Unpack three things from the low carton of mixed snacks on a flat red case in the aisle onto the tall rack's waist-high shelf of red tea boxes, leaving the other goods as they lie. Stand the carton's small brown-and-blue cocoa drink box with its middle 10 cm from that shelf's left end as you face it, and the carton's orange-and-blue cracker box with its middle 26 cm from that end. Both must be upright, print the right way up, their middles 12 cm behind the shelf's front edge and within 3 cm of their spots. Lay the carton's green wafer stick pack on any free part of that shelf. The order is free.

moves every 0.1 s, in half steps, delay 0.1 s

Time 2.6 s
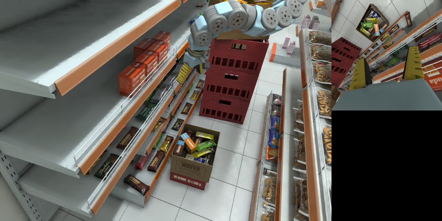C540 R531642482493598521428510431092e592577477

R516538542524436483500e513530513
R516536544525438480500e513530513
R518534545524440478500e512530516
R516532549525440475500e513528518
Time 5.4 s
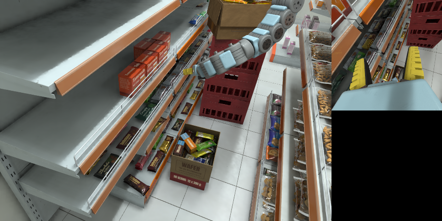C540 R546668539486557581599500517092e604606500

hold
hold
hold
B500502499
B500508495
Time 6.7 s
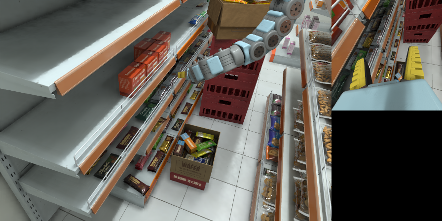C540 R538668526500557582600500500092e589606478

B489566456
B487566455
B485565456
B483562457
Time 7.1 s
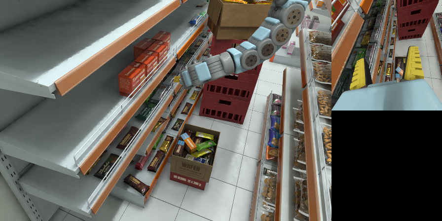C540 R533668515510557581599500488092e580606463

B482557460
B481552463
B482546467
B484540471
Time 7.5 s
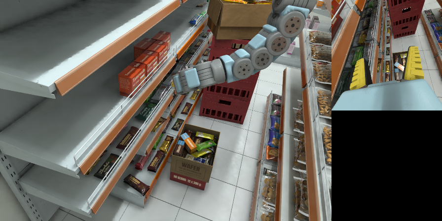C540 R530668501520557579597500475092e568606442

B486532476
B489524482
B492516488
B496507494
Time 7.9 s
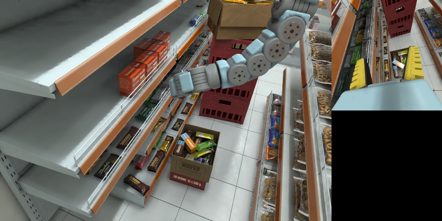C540 R529668496525557578595500469092e563606434

hold
hold
hold
hold
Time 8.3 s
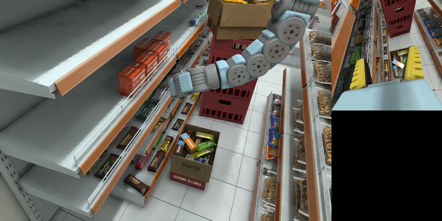C540 R530668496525557578595500469092e563606434

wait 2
R500504500
R500512500e500512500
R500518500e502520499
R502524499e502526499
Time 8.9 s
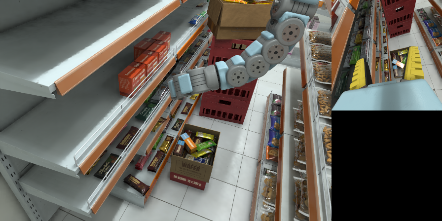C540 R529670496525557578595500469092e563607434

R500530500e500532500
R500536500e500538500
R500542500e498540501
R500548500e497540502
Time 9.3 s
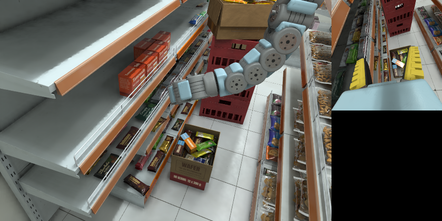C540 R530678496525557578595500469092e563614434

R500548500e497540502
R500542500e500538500
R500538500e502538499
R500538500e502540499
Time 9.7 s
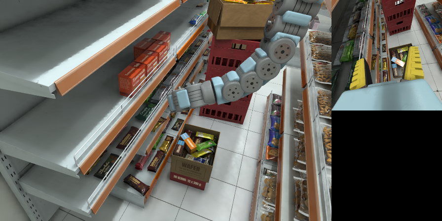C540 R530689496525557578595500469092e562625435

R500538500e502540499
R500540500e500540500
R500542500e500540500
R500538500e501540502
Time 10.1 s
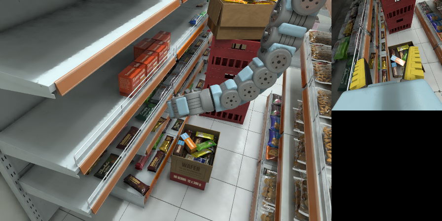C540 R530696496525557578595500469092e562631434

R500540500e501540502
R500540500e500540500
R500538500e502540499
R500540500e500540500
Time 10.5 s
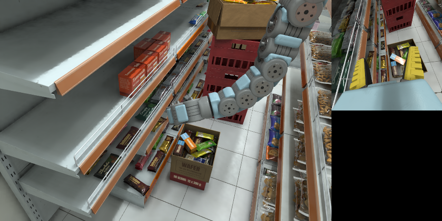C540 R530706496525557578595500469092e563643435

R500540500e500540500
R499540498e500540500
R500538500e502540499
R500542500e500540500
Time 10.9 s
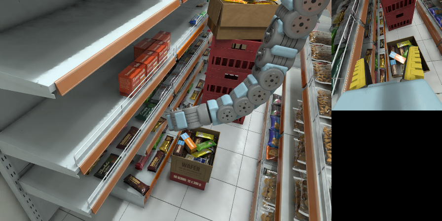C540 R530714496525557578595500469092e562649435

R500542500e500540500
R500538500e502540499
R500536500e502540499
R500540500e500540500
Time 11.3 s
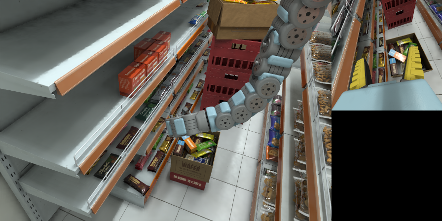C540 R530723496525557578595500469092e562658434

R500540500e500540500
R500542500e500540500
R500540500e500540500
R500538500e500540500
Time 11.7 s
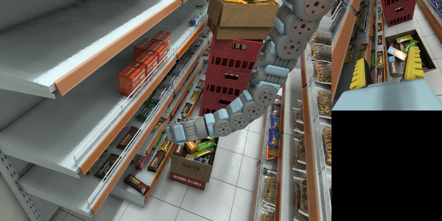C540 R530732496525557578595500469092e562667434

R500540500e500540500
R500540500e500540500
R500538500e501540502
R500540500e500540500
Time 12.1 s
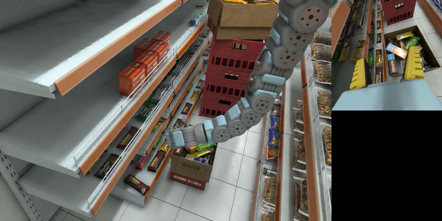C540 R530741496525557578595500469092e562676434

R500540500e500540500
R500538500e500540500
R500540500e500540500
R500540500e500540500
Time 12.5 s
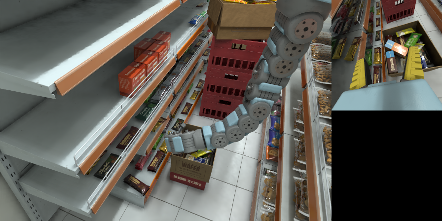C540 R530750496525557578595500469092e562685434

R500540500e500540500
R500536500e502540499
R500532500e504540500
R500524500e504534500
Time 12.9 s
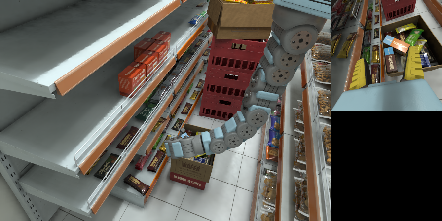C540 R530759496525557578595500469092e563696434

R500518500e502522499
R500510500e500512500
R498504501
hold
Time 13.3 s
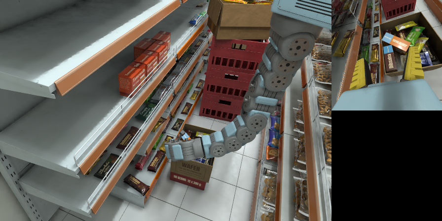C540 R530762496525557578595500469092e563699434

hold
hold
R502512503500500500470
R504524507
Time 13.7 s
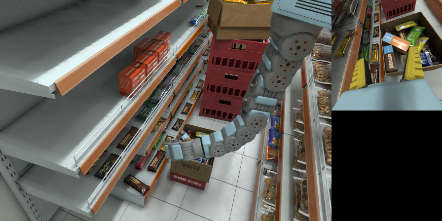C540 R530762496525557578595500469092e563699434

R504538514
R506550517498500501500
R505556520
R507556519
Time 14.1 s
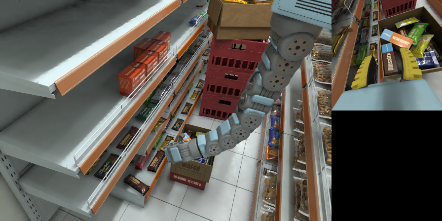C540 R531771500526556578595500469063e560701438

R505544516497500502500
R505532511
R504526507
R501518506
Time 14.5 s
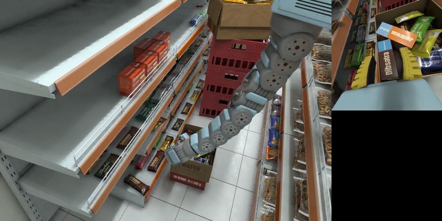C540 R532781503526557578595500469063e553701442

R502512503
hold
R499502498497500499500
R499500498497500499460
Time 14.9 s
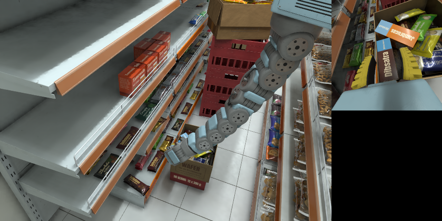C540 R533783504526557578595500468063e550700444

R497500499500500500460
R500500500500500500460
R500500500500500500460
R503502501
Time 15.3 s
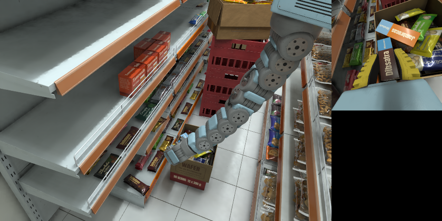C540 R532782503526558577595500469036e550700444

hold
hold
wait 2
R501492502
R501478502
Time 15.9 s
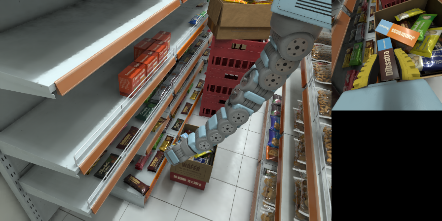C540 R532782503526558577595500469036e551700443

R504462502
R504446502
R501434502e540496473
R499422503e527486464
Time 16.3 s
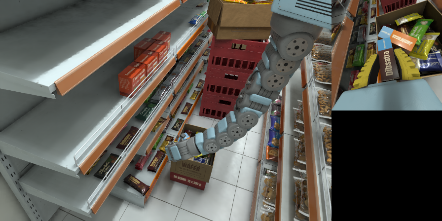C540 R532774503525559576595500468036e560701442

R501422502e522484470
R499428503e516486481
R500446504e510490489
R502464503502502499500e505492492
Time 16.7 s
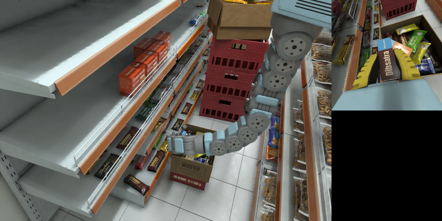C540 R532758503525559577595500469036e566698435

R498480501
R498492501502500499500
hold
hold
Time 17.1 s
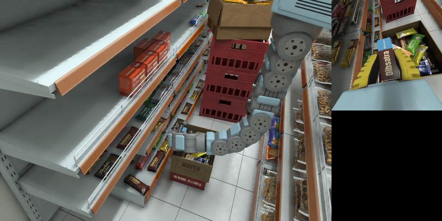C540 R532753504526558577595500468036e567697434

R495488489500496500500
R490476476502492499500
R483460461504488500500
R476444449506484499500
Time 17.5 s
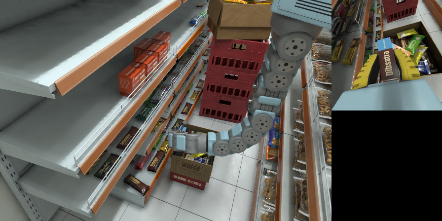C540 R531750501523558578596500471036e568697432

R474434439506480499500
R471428431506478499500
R472426428508478497500
R467424431508478497500
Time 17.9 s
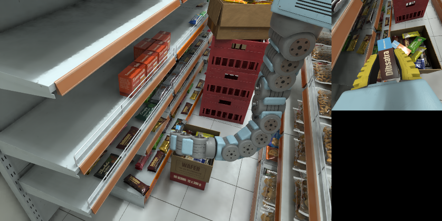C540 R526736488511556582599501487036e574693422

R466426429508476497500
R468426428509476499500e516476450
R469424430507478500500e512466436
R468424428507478500500e512466439
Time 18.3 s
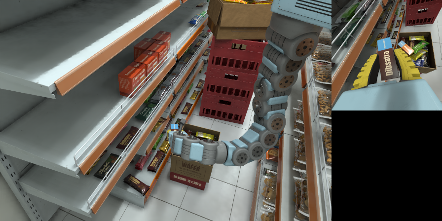C540 R519719472496552585600500505036e578688411

R466424429507476500500e513470452
R469424430508476502500
R469424430508476502500
R466424427508476502500
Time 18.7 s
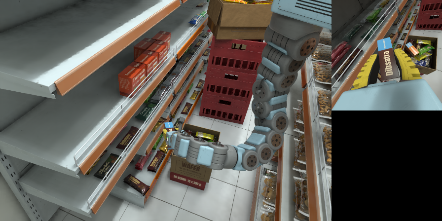C540 R511700454478548585597500525036e581679397

R465424428507476503500
R465424428507476503500
R466424427507476503500
R468424428507476503500
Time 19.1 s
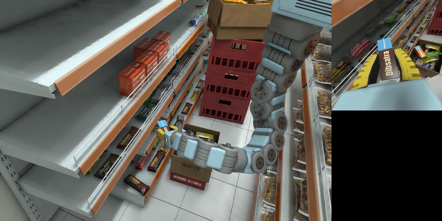C540 R505685440464545582592500540036e582674391

R468422428507476503500
R468424428505476504500
R468426428505476504500
R468424428505474504500e503456458
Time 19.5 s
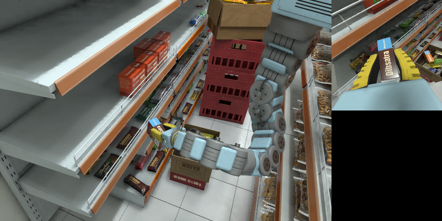C540 R498668424449541575583500556036e582666382

R468422428505474504500e503454458
R469424427505476504500e500456462
R468424428504476507500e498454463
R465424428504474507500e498454466
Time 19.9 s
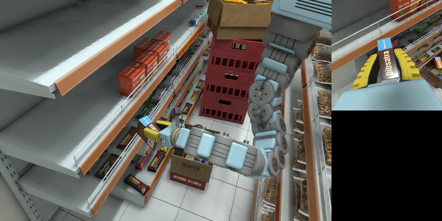C540 R491651408435538566571500570036e581656372

R466424429504474507500
R464426430504476507500
R457428435504476507500
R452430441504476507500
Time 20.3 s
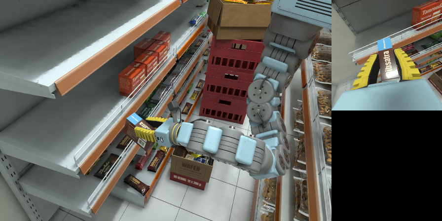C540 R483635392423534554558500582036e579646365

R450440453503478505500
R448452466503482505500
R445460480501486506500
R442468489501488506500
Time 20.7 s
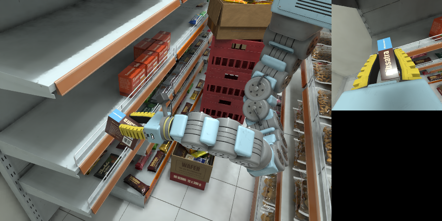C540 R471620381414529542544500590036e570635361

R438480503503492505500
R431490517501494506500
R416496531501496506500
R407498539503498508500
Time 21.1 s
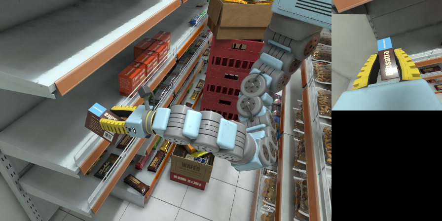C540 R456616382411525539540500592036e557634366

R403498541503496508500
R409502540500496504500
R423516536
R433534529498498497500
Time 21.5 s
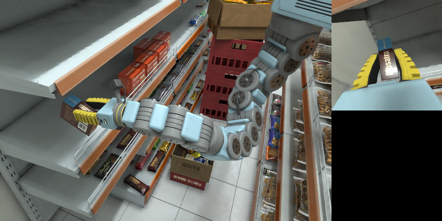C540 R438616390410521539540500592036e543635373

R444558527494498487500
R448574523492498479500
R452570521488498472500
R454554521484498467500
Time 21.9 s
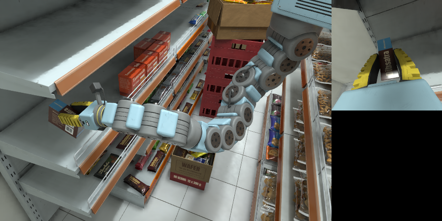C540 R425627395412529539540499592036e531636381

R459538518486498469500
R467534516486498473500
R479528511490498480500
R486522508493498485500
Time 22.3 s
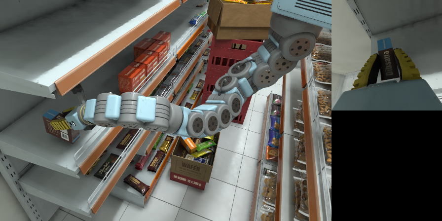C540 R416637399422552534540500592036e516626392

R494524506
R496518505498500497500
R498510501
R498502501
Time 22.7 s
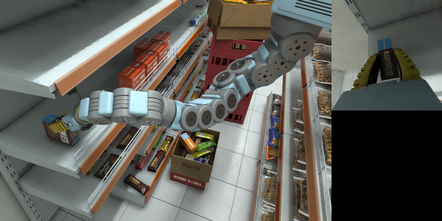C540 R414641400424557532539500592036e514626394

hold
hold
R500500500500500500528
hold
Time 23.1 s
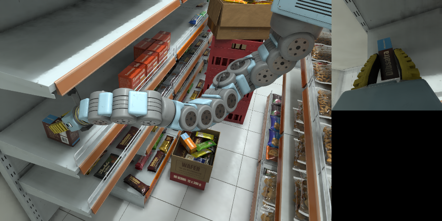C540 R414641400424557532539500592036e514626394

hold
hold
hold
hold
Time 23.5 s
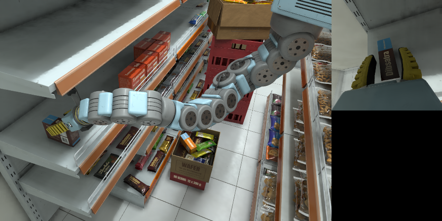C540 R414641400424557532539500592061e514626394

R502498499
R511496495
R526490489
R547484478501500502500
R564482470503500505500
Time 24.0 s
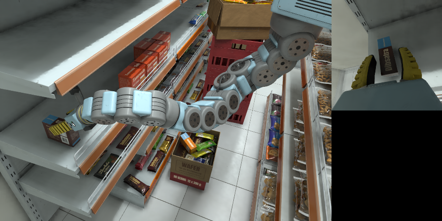C540 R420639398424556532539500592061e520626390

R579482465503500505500
R589486461504502507500
R594494458505504509500
R594500458505502509500
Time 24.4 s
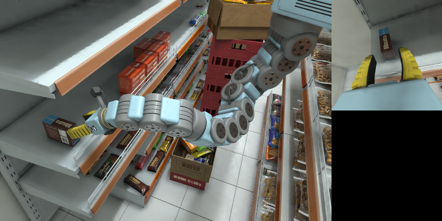C540 R436635391421552532538501592061e534628380

R587502463506502506500
R574500468506504506500
R552500475506502506500
R534500483
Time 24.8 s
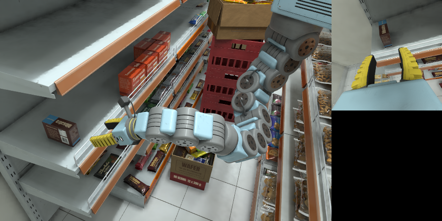C540 R454636383418547533538501592061e555632369

R516498492
hold
Re492520498
hold
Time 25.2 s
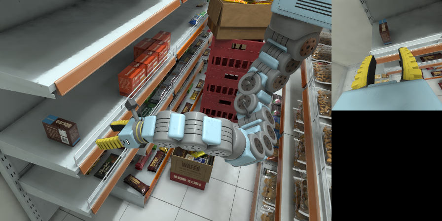C540 R457636382418546534539500592061e560633367

Re494518499 B501499500
Re494518499 B503493500
Re494518499 B508483500
B516471500
R501502506 B521461499
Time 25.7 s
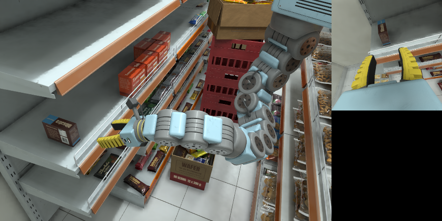C540 R459635385418546534539500592061e561633370

B524453499
B527448499
B529446500
B528448500
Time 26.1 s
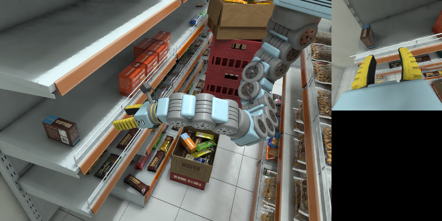C540 R468636406418546535539500592061e570633391

B525452499
B521458499
B517467500
B513478500
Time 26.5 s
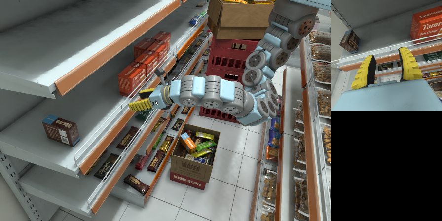C540 R478636432418546535539500592061e581633418

Re494518499 B506490500
hold
hold
hold
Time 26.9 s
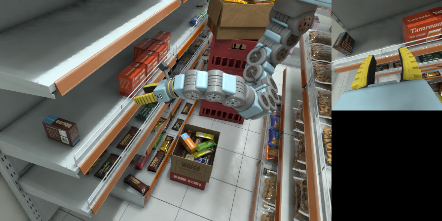C540 R480636436418546535539500592061e582633421

hold
R501500502
hold
hold
